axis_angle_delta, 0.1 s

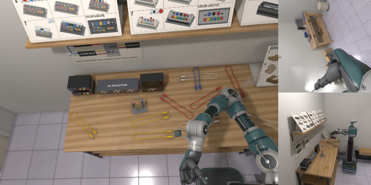R 405 -85 459, -17 95 28, 57 32 -75, 72, tips 15 -12 123, 15 106 124, 6 43 74, -10 40 66, -21 39 60. Base. Camera 534 -114 1276, 8 -42 -91, -100 2 -10

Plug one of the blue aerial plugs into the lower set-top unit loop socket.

position: 1.2 -1.3 2.4; rotation: 0.65 0.74 -0.14 23.6; gripper: 7.2; thumb: 0.0 0.0 0.0; index: 0.0 0.0 0.0; middle: 0.0 0.0 0.0; ring: 0.0 0.0 0.0; little: 0.0 0.0 0.0
base: 0.0 0.0 0.0
